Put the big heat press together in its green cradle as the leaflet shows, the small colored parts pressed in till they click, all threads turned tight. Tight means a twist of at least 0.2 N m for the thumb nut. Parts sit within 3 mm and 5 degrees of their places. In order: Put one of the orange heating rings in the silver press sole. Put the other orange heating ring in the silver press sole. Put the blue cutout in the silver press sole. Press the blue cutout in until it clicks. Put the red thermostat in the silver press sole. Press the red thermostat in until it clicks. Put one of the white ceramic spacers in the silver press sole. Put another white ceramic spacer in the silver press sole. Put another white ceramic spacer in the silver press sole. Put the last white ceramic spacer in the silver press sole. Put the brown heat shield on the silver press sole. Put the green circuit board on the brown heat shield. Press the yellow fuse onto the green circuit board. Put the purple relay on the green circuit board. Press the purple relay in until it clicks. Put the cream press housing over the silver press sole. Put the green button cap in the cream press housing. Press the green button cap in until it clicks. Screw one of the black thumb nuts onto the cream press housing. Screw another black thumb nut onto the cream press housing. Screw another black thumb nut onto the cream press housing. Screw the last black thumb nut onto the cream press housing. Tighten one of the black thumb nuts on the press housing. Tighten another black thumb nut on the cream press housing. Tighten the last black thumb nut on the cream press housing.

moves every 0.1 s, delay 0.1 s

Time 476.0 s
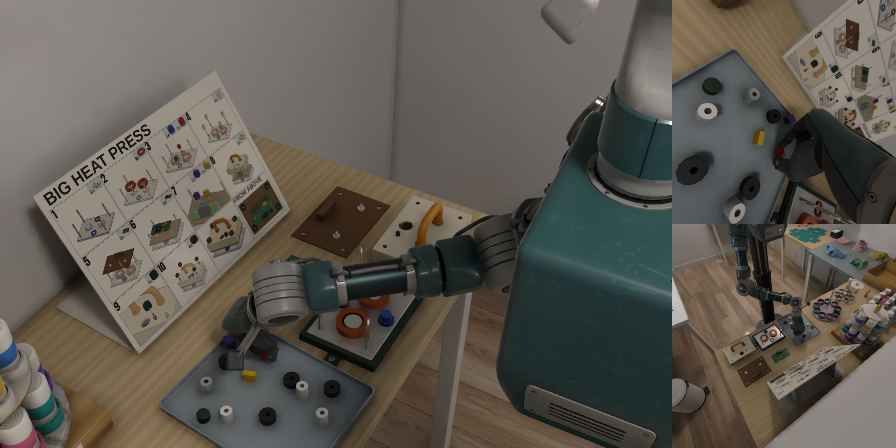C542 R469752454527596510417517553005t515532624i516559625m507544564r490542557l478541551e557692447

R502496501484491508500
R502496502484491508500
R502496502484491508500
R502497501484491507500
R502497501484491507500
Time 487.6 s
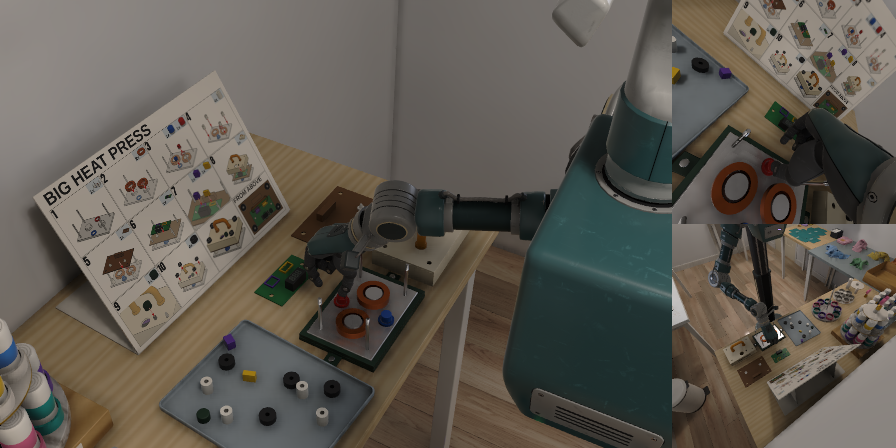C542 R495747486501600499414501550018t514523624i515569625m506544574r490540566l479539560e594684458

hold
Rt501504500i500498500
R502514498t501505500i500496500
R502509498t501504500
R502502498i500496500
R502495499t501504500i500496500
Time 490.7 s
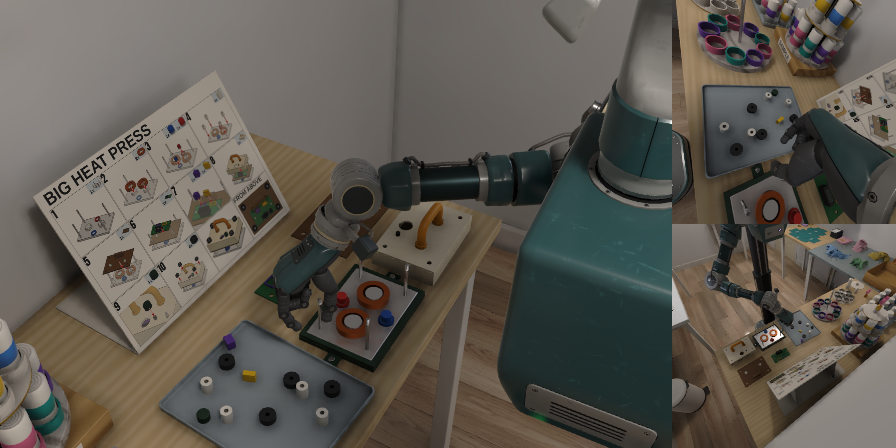C542 R487734449518598489406513468018t515524624i515569625m506544574r490540566l479539560e580678469

R493517469497486498500
R496517480498491499500
R498516489
R500512496
R500505498
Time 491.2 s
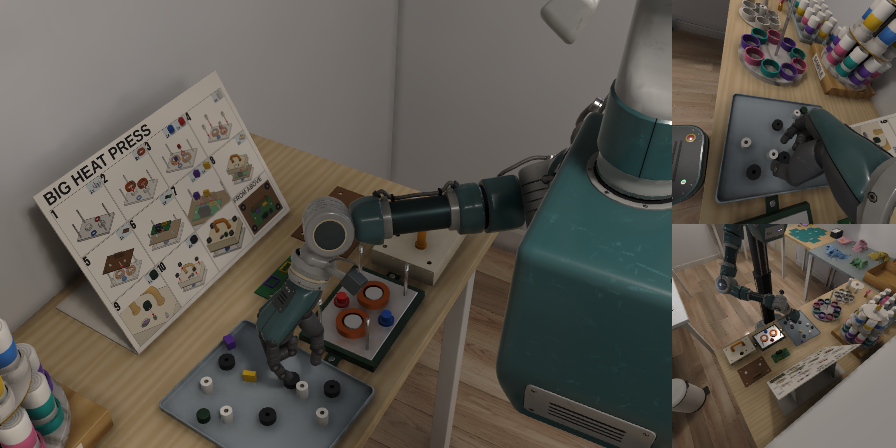C542 R484742438522597489414514451018t515524624i515569625m506544574r490540566l479539560e573682465

R500501499500500500500
hold
hold
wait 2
R501503499
R500508499
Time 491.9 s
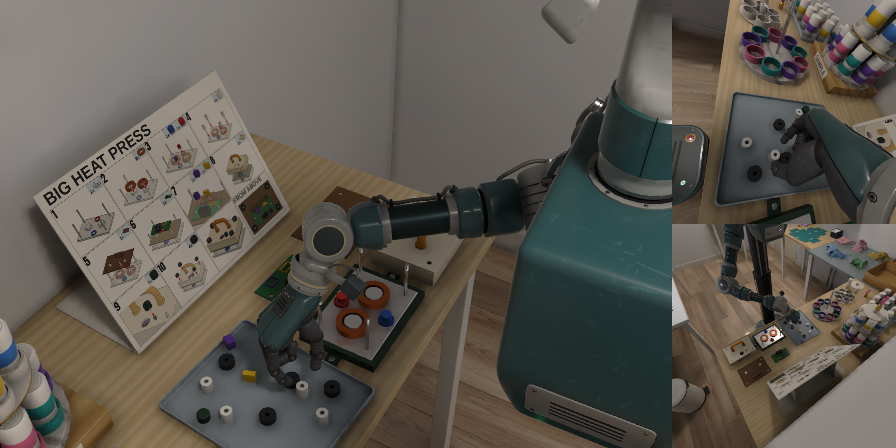C542 R484743438522597489414514451018t515524624i515569625m506544574r490540566l479539560e573682465

R500515499
R500519499
R501517499
R500512499
hold
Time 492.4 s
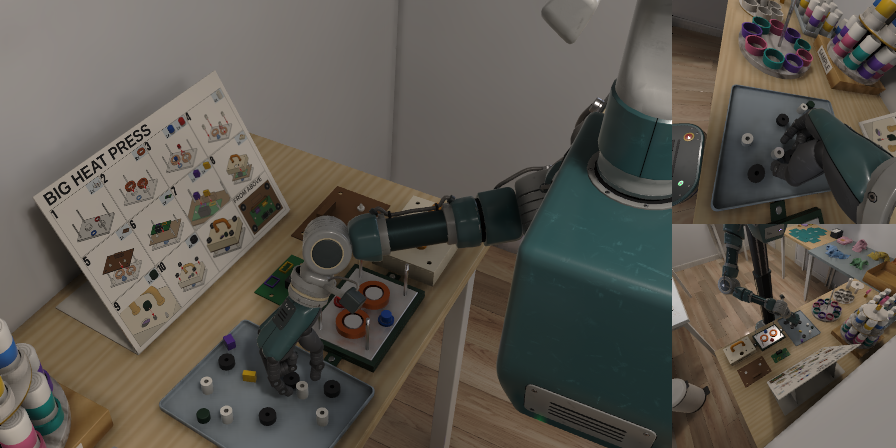C542 R484751438522597488414514451018t515524624i515569625m506544574r490540566l479539560e572684462

hold
hold
R501500499
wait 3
Rt500505500i500496500
R501499499t500511500i500491500
Rt500512500i500490500
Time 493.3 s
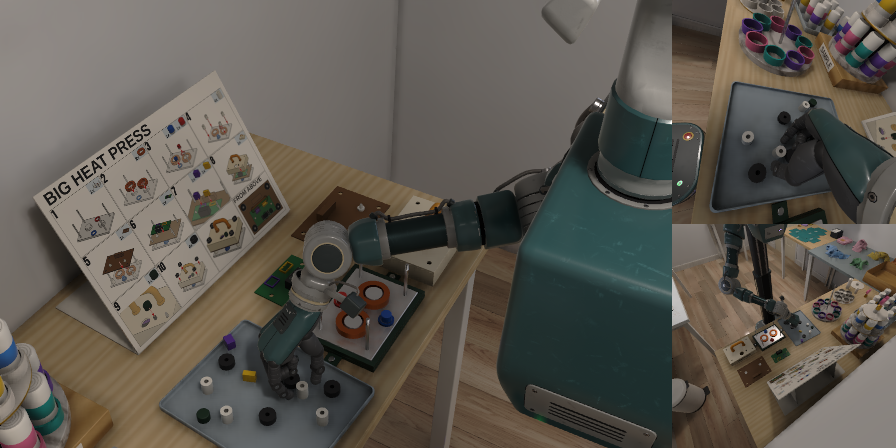C542 R484752438522597489414514451017t515524624i516569625m506544574r490540566l479539560e572684462

R500499499t500501500i500499500
Rt500504499i500496499m500500499r500500499l500500499
Rt501508497i501491497m500500497r500500497l500500497
R500500498t501513496i502488496l501500497
Rm500500497r500500497
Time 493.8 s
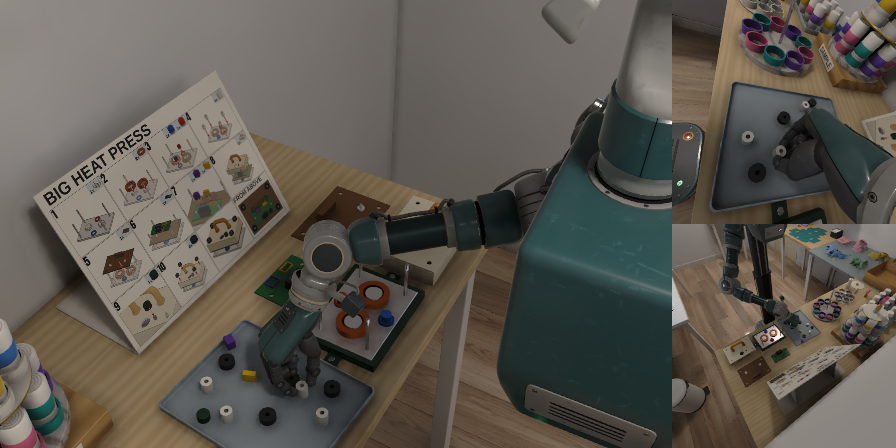C542 R484752438522597489414514451004t515533624i516561625m507544573r490540564l479539558e572684462

Rm500500497r500500497l501501497
Rm500500497r500500497
Rm500500497r500500497l500500498
R501499499m500500497r500500497l500500498
R501493499500502500500
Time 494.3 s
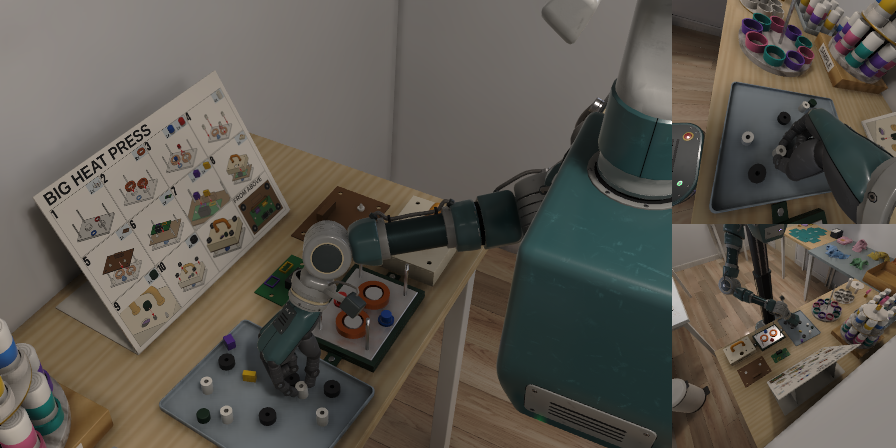C542 R484752438522597489414514451004t515534624i516561625m507544568r490540560l479539555e572684462

R501485500500505500500t501510497m500500497r500501498l500501498
R501472502500510500500
R503462504500514500500m500500497r499501499l500501498
R506458510500517500500
R508459516500518500500m500501498r500501499l500501499
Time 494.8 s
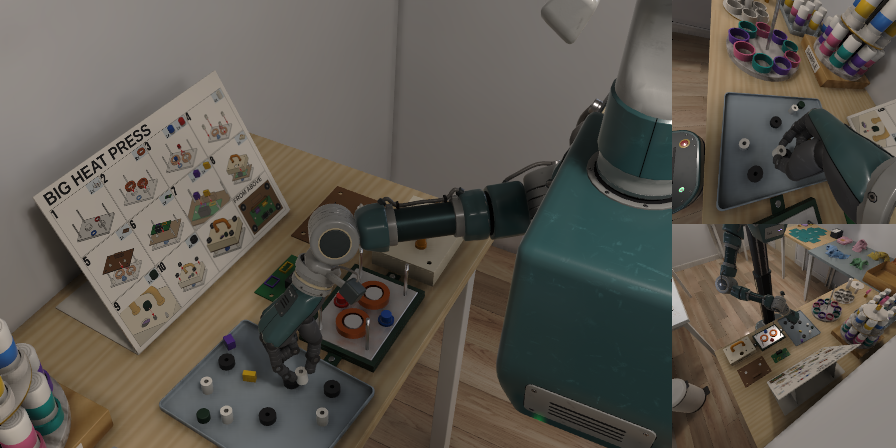C542 R485739439520597485407514465004t515534624i516561625m507544564r490541557l479541552e579681466

R510463523500519500500
R513469528500520500500
R516476535500520500500r499501499
R518482541500519500500
R520489547500519500500
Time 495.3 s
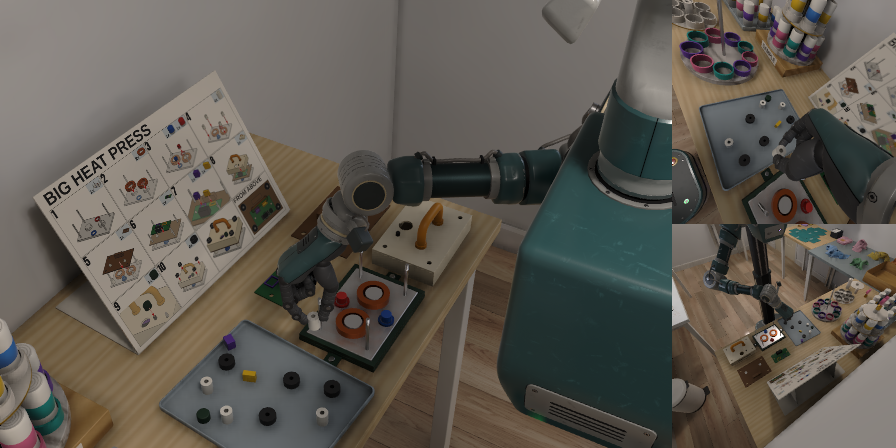C542 R491724454514597480401514499004t515534624i516561625m507545563r490542556l478541551e591673472

R521494551500519500500
R522496553500517500500
R522497553500515500500
R522500553500515500500
R521502550500516500500
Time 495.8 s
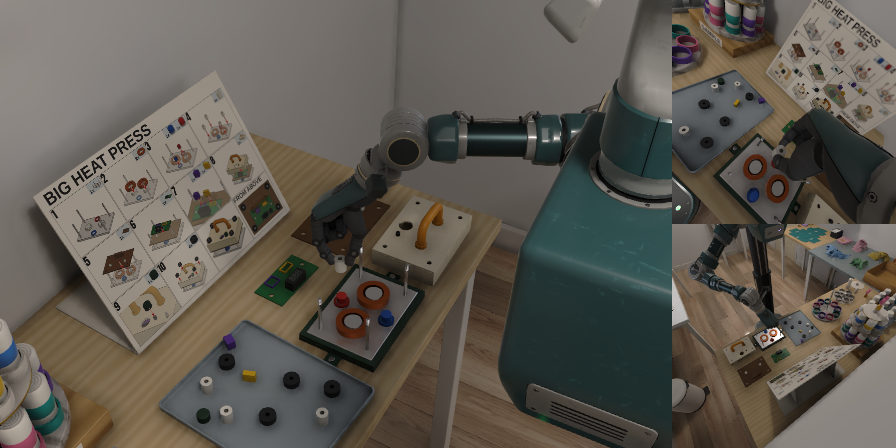C542 R500721478507597476404514526004t515534624i516561625m507545563r490542556l478541551e601664475

R518505541500517500500e511495498
R513508530500515500500
R508510517500510500500
R504510508501505500500
R501507502
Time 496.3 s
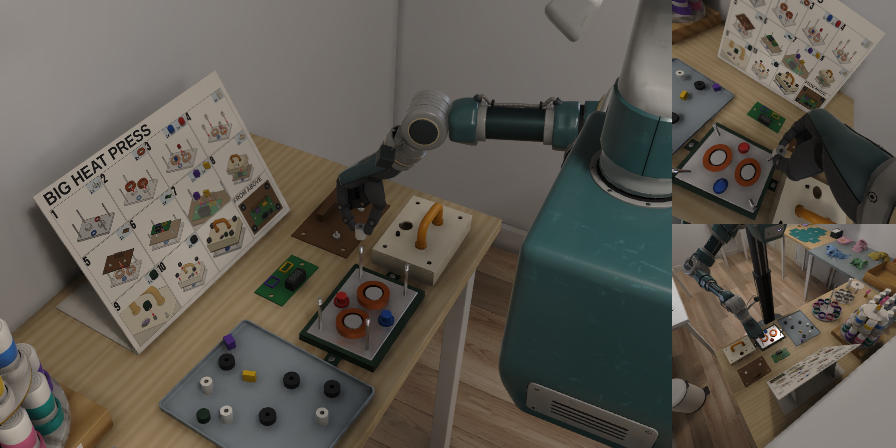C542 R508724497501597474414514549004t515534624i516561625m507545563r490542556l478541551e606661475

hold
R500499499
hold
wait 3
R501504498501500501500
R501508498
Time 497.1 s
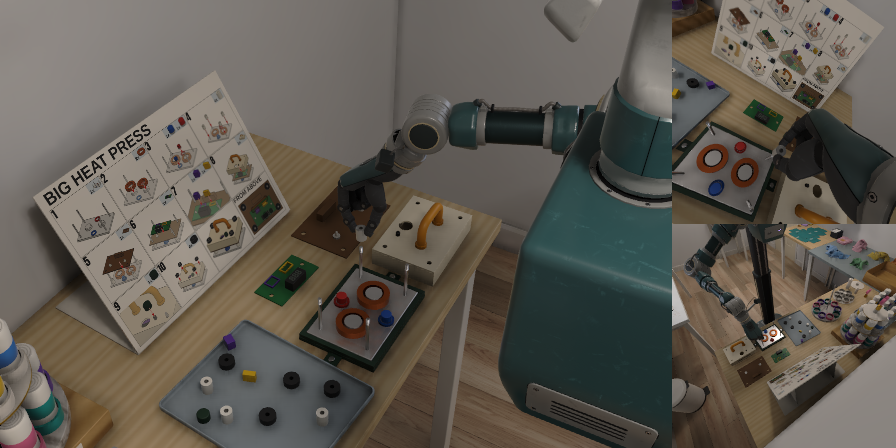C542 R508726498501597476415513550004t515534624i516561625m507545563r490542556l478541551e606662474

R501511498501500501500
R500510499
R500509498
R500506498
R500504498
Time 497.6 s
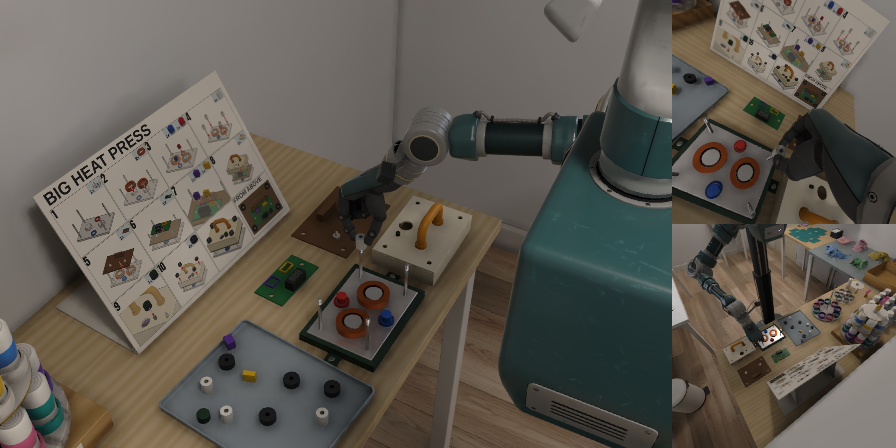C542 R508731498500597476415512551004t515534624i516561625m507545563r490542556l478541551e606665472

hold
hold
hold
R501504499
R501511499
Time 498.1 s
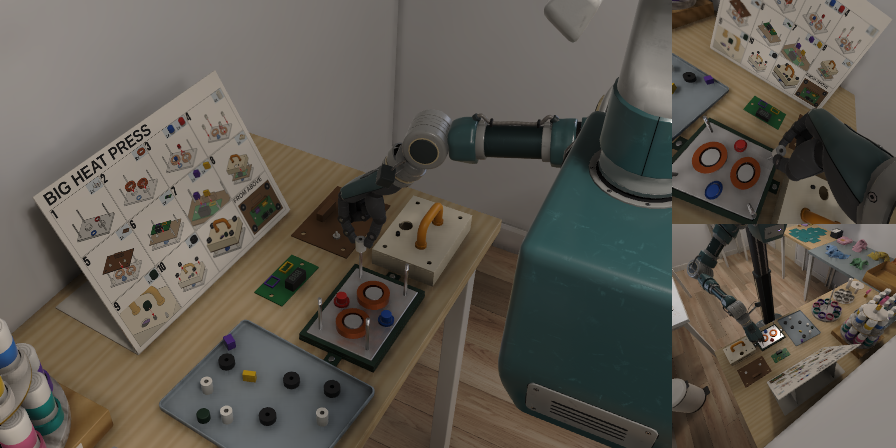C542 R508732498500597476415512551004t515534624i516561625m507545563r490542556l478541551e606665472

R500521499
R500526499
R500528499
R500525499
R500519498
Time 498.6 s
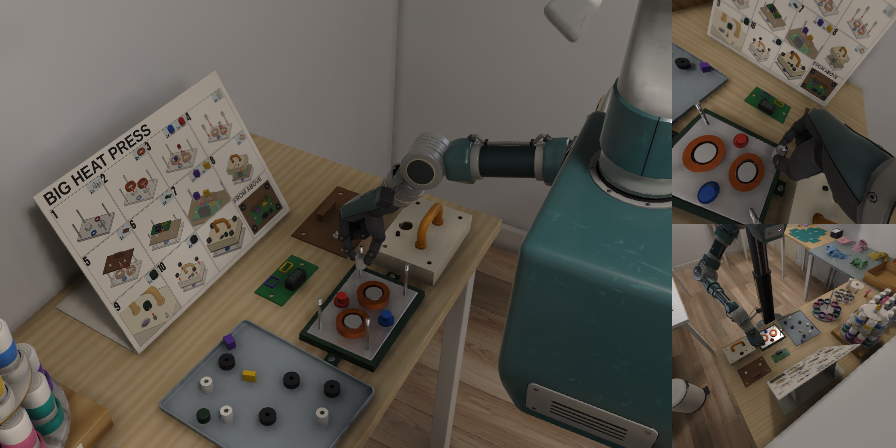C542 R508744498500597476415512550004t516533624i516560624m507545563r490542556l478541551e603670470

R500512499
R500505499
hold
hold
Rt500508498i501492498r500501500
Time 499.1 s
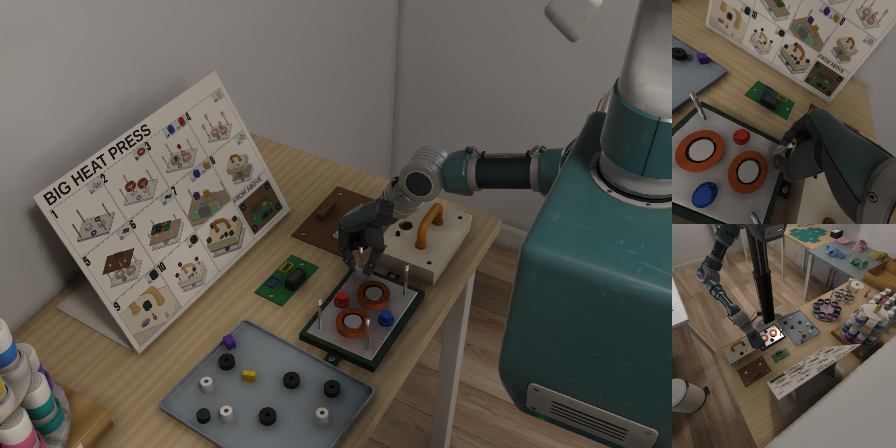C542 R508749498500597476415512551005t516533624i516560625m507545563r490542556l478541551e601673468

Rt500503499i500497499
Rt500499500i500501500r500499500
R500498499t500499500i500501500r500499500
R501492498500500501500t500498500i500502500
R501484498500501501500t500498500i500502500
R499471496501502501500t500494500i500505500m500500502r500500501l500499501
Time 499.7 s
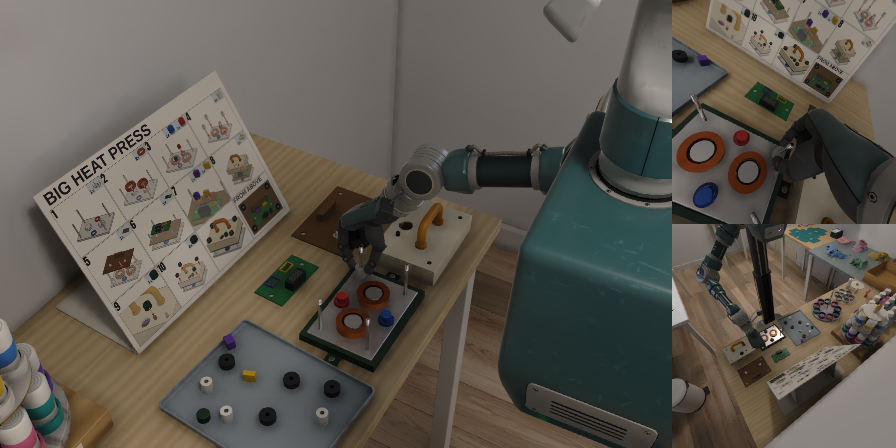C542 R508746498499597476415511551009t515530624i516563625m507545563r490542556l478541551e603672468

R497461492501503501500t500494500i500505500r500498503l501498503
R491454483501504501500i500505500m500498507r500499506l501498505
R484456473501505502500m500498508
R476467463502505502500i499502501m499499508r500500503
R471482456501505502500r500500502l500500502
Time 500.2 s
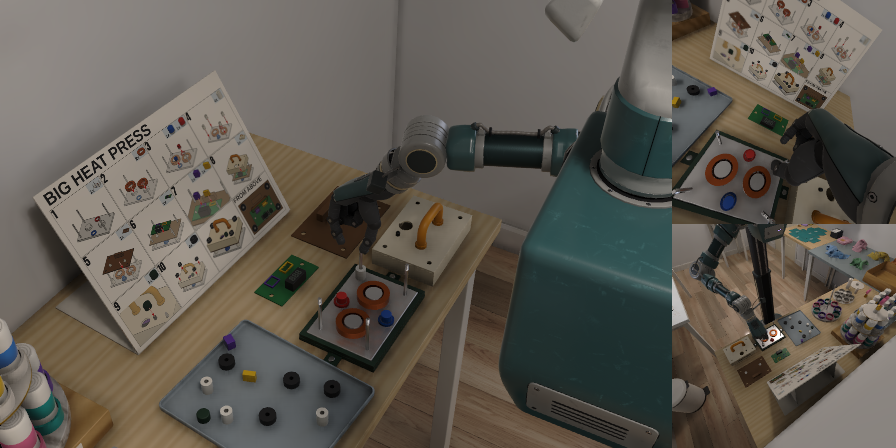C542 R503727491495598479418508557016t515525624i516569625m507543570r490540562l479539556e606668470

R467495453501504502500t500499500r500500502
R467504452501503501500m500500501r500500502l500500502
R467508452501503501500m500500501r500500502
R468510452501504501500r500500502l500500502
R468510452501504502500
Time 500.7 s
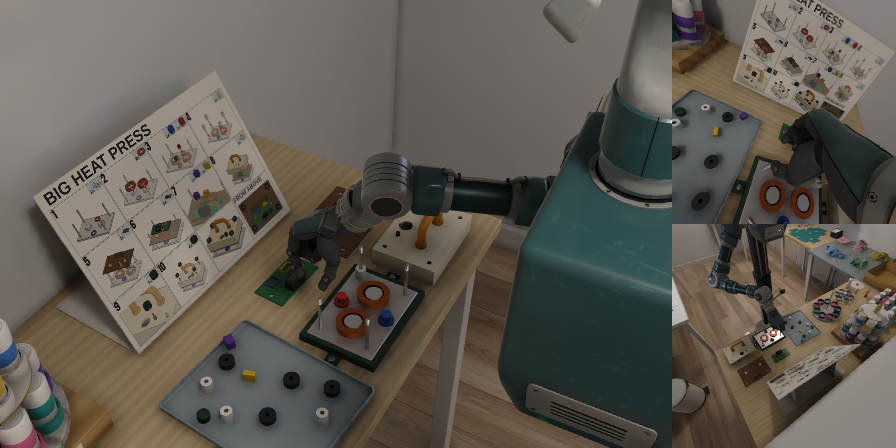C542 R485727466491598481423505563018t515524624i515570626m506543574r490540565l478539559e591686457

R468511452501503502500
R468511453501503501500
R468511453501503501500l501500500
R468512453501503501500
R469514453501503502500
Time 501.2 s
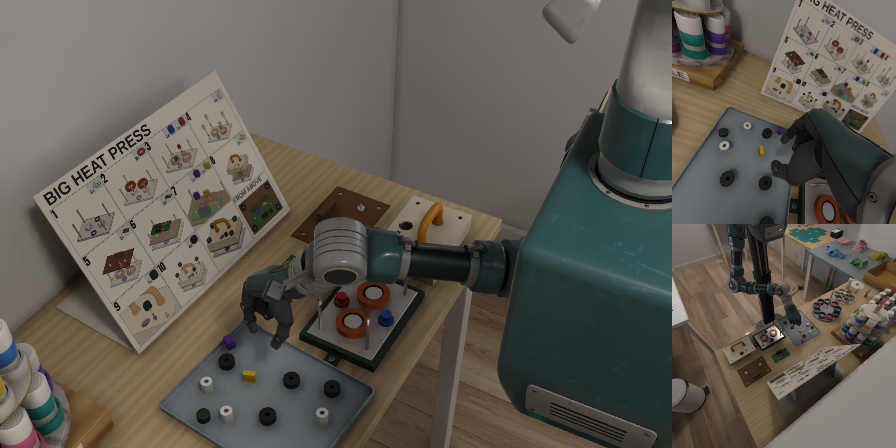C542 R468733442488598483426502567018t515524624i515570626m506543574r490540566l479539560e574697439

R471517457501503502500e473508472
R476519464501503502500e476502487
R484518477501502501500e484500496
R493515489e492500498
R498508495
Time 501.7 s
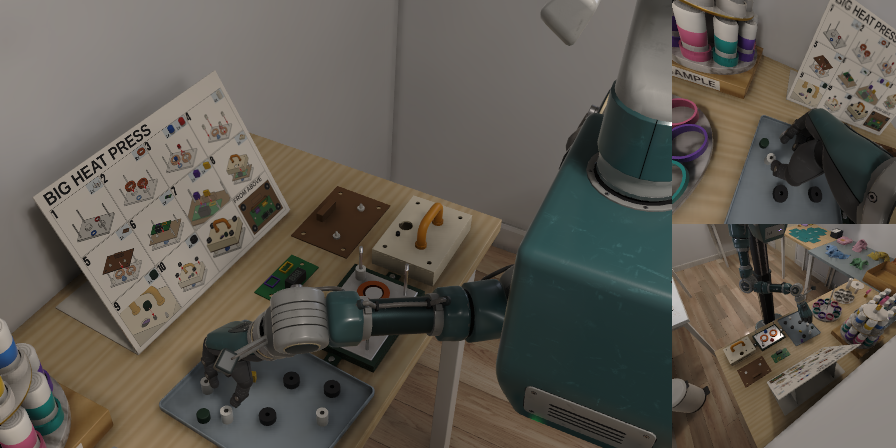C542 R458742427485598485429500570018t515524624i515570626m506543574r490540566l479539560e564699431

R500502498
hold
hold
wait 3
R501504499
R501509499
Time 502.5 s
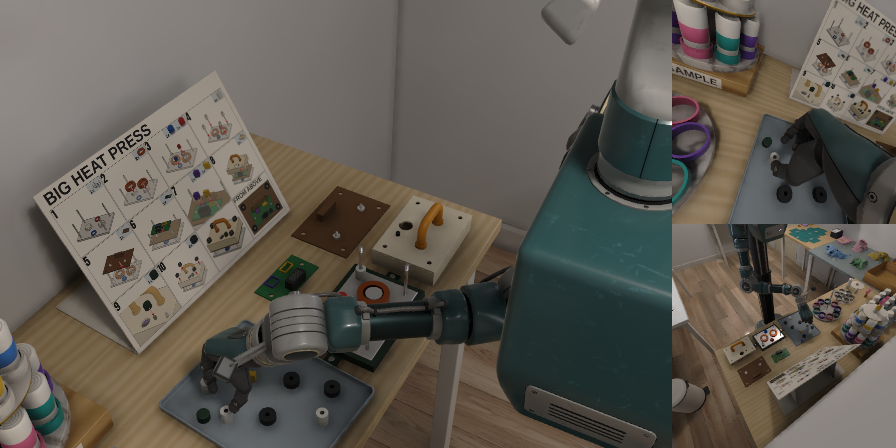C542 R457743427485598485429500570018t515524624i515570626m506543574r490540566l479539560e564699431

R501516500
R501520500e500499505
R502518499e499498509
R501512500e498497509
R500505499e498498505
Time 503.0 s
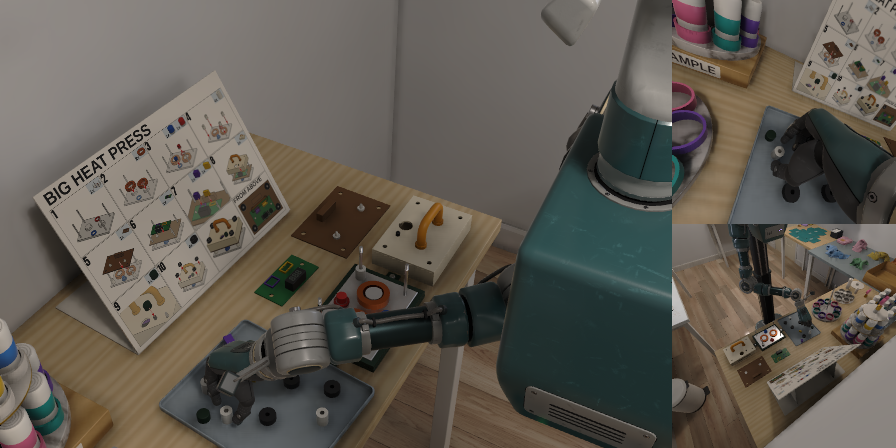C542 R458751427485598485429500570018t515524624i515570626m506543574r490540566l479539560e564698433

hold
hold
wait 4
Rt500504501i500493500
R501500498t500510501i501487500
Rt500511500i501490500
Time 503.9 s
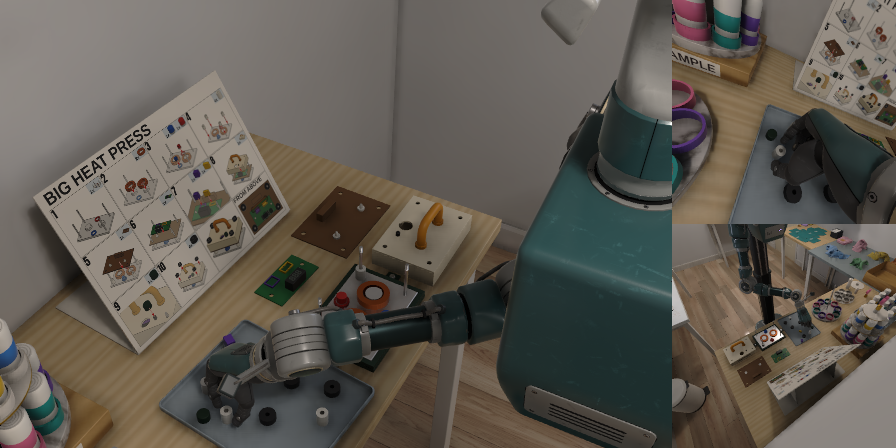C542 R458752427485598485429500570011t515528625i515564626m506543574r490540566l479539560e564698434

R500500499t500506500i501493500
Rt500502499i500495499
Rt501506498i501490497m500500499r500500499l500500499
Rt501512496i502487495m500500497r500500497l500500497
Rt502515495i503487495l501500497
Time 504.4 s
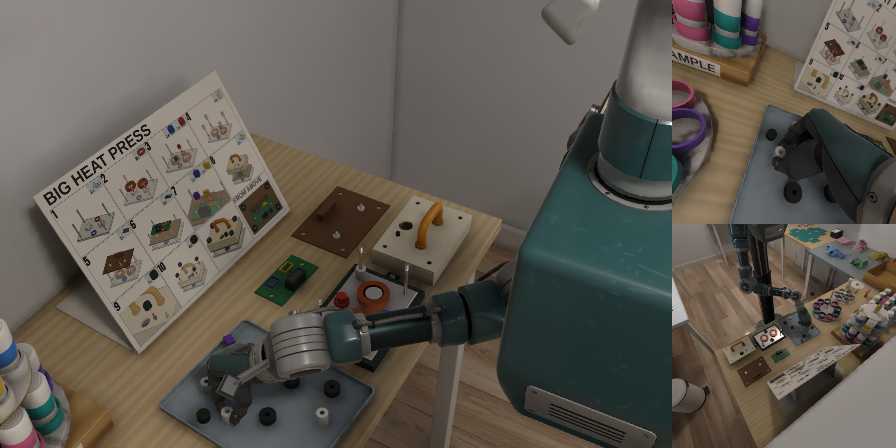C542 R458752427485598485429500570005t515531625i516559626m506543574r490540565l479539559e564698434

Rt502516495i502487495m500500497r500500497
Rt502515496m500500497r500500497l501501497
Rt502513496m500500497
R500499499m500500497r500500497l500500498
R501495499m500500497r500501497l500500498
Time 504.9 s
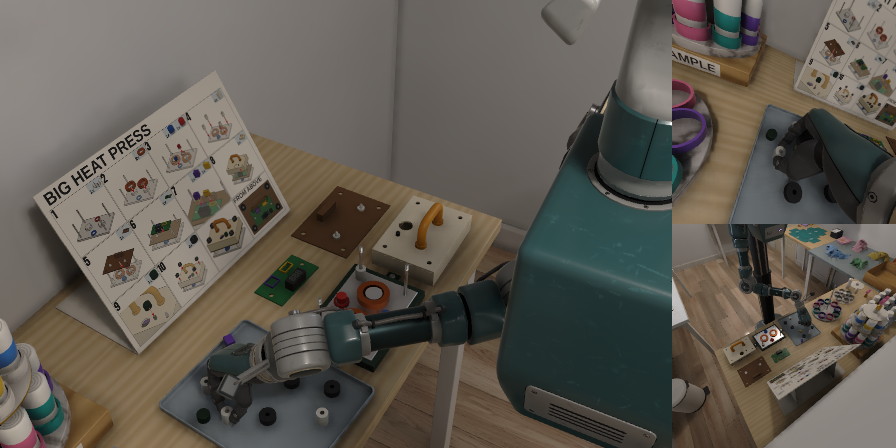C542 R458752427485598485429500570004t514532624i516559625m506544568r490540560l479540554e564698434

R501490499
R501482499t503514496m500500497r500501497l500501498
R500475498
R500470498m500500497r500501498
R500471499
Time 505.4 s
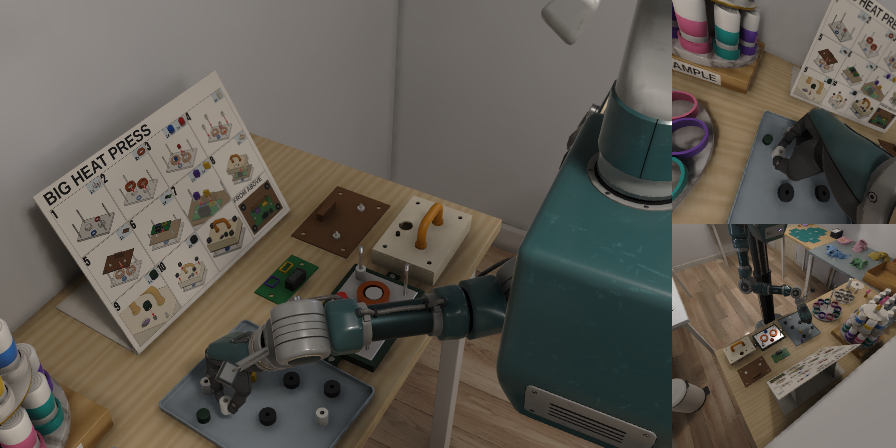C542 R458744427485598485429500570004t515532624i516559626m506544565r490541557l479541552e564698435

R500477499m500501498r499501499l500501499
R500485498
R501493498
hold
hold
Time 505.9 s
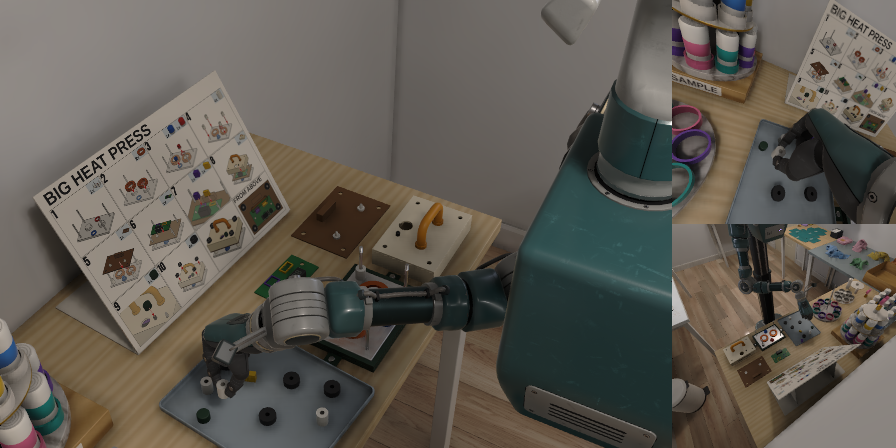C542 R458736427485598485429500570005t515532624i516559626m506545563r490542556l478542551e563697436

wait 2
B500499500
B496492500
B490480500
B483467500
B479459499
R503499502 B478457499
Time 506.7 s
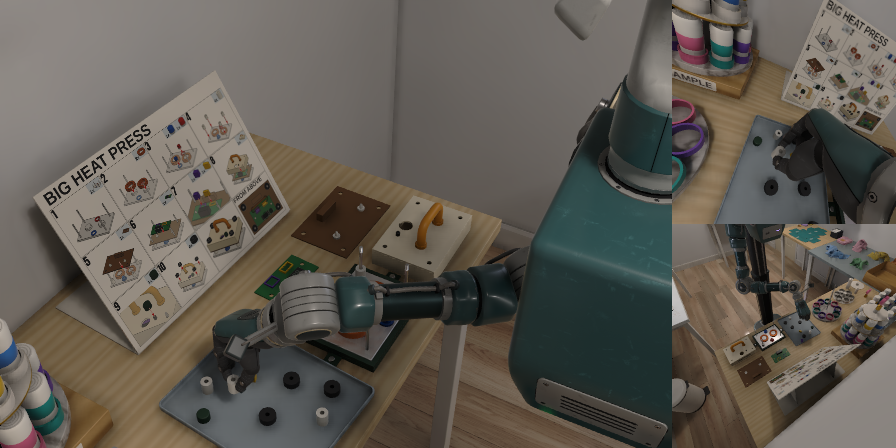C542 R463736431486598485429500570005t515532624i516559626m506545563r490542556l478542551e570697440

Re497499503 B480462500
B486473501
B494488500
hold
hold
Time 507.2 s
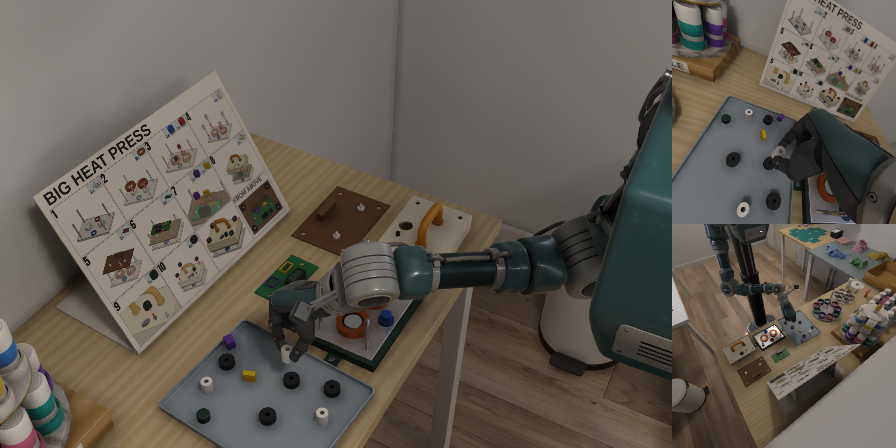C542 R480735443485598485429500570005t515532624i516559626m506545563r490542556l478542551e584697451

hold
hold
hold
hold
hold
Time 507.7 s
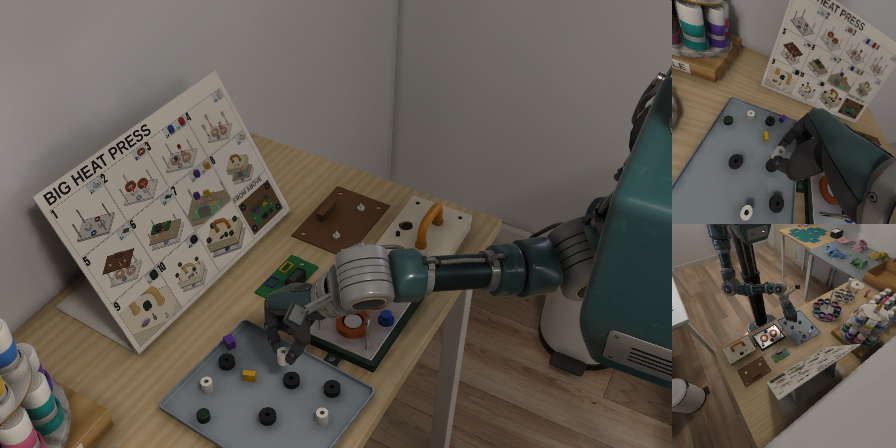C542 R479736442485598485429500570005t515532624i516559626m506545563r490542556l478542551e584697451

hold
R504498502
R511496508500499500500
R520493517500497500500
R528491525500495500500
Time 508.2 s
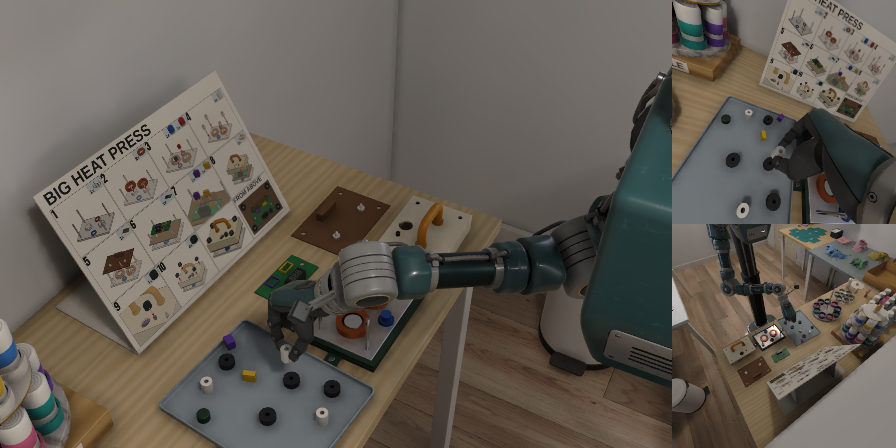C542 R481735444485598485428500570005t515532624i516559626m506545563r490542556l478542551e588697454

R535489532500495500500
R538487534500494500500
R539486535500494500500e542475538
R539486536500494500500
R540487536500494499500
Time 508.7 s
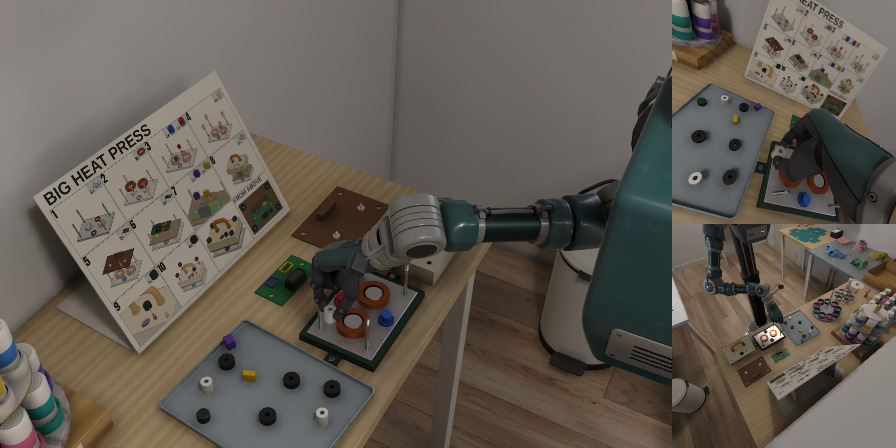C542 R499729461487598484422500562005t515532624i516559626m506545563r490542556l478542551e609686471

R540487536500495499500
R540488536500495500500
R539490536500495500500
R537495533500494500500
R532500529500494500500
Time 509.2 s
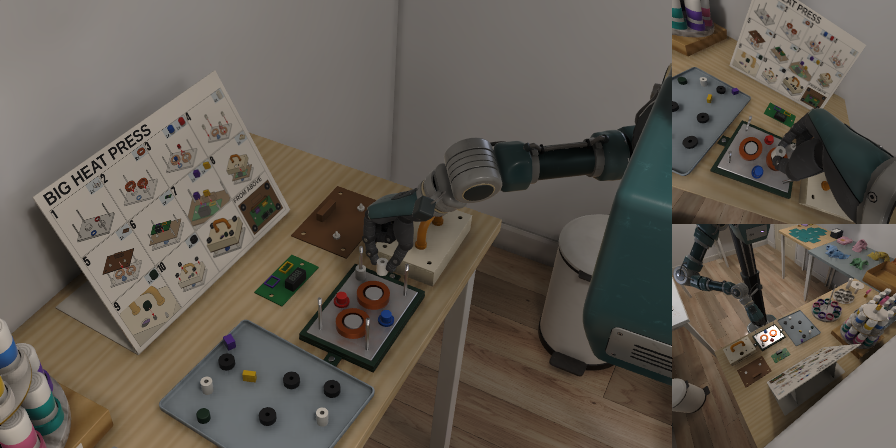C542 R518723479488598483417500555005t515532624i516559626m506545563r490542556l478542551e626669484

R522505519500496500500
R511508510501498500500
hold
R501503499
hold
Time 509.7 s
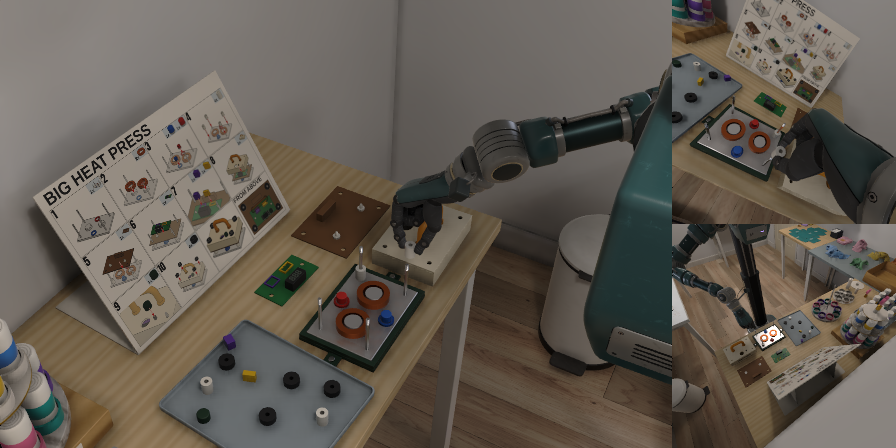C542 R527725488489598482413500550005t515532624i516559626m506545563r490542556l478542551e634657489

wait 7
R499499498
hold
hold
hold
R499505499
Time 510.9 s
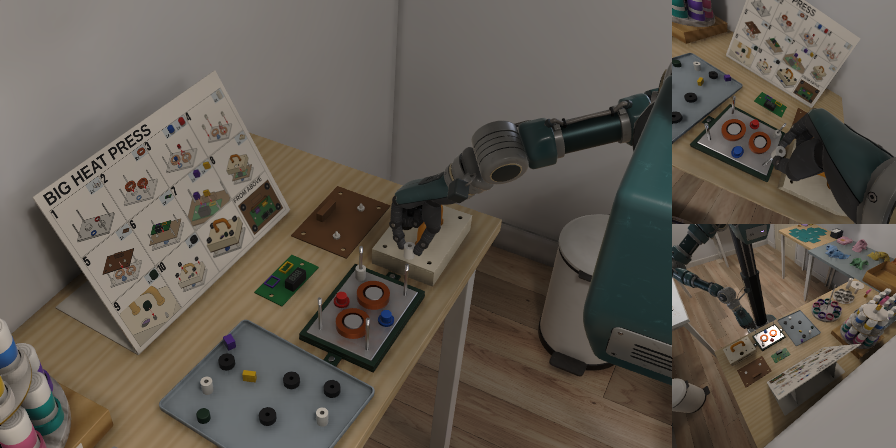C542 R527725488489598482414500550005t515532624i516559626m506545563r490542556l478542551e633657489

R498509499
R498511499
R499510499
R500509499
R500507499t504514496r500501500
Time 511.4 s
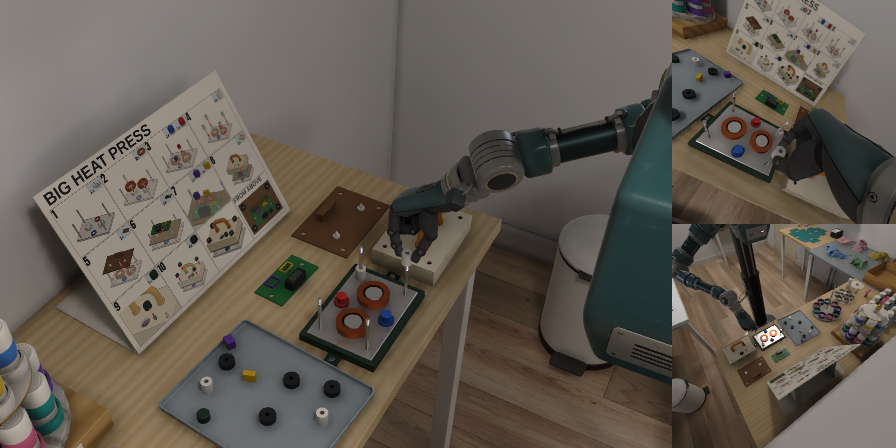C542 R526731488489598482414500550005t515532624i516559626m506545563r490542556l478542551e632661487

R501504499
hold
hold
hold
R500505498
